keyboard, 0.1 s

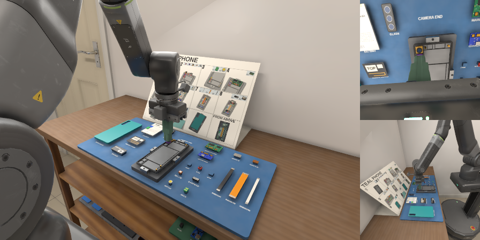R -35 332 571, 0 100 0, 83 -1 -56, 0. Camera 384, 0 43 90, 100 -1 0

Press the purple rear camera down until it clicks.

-
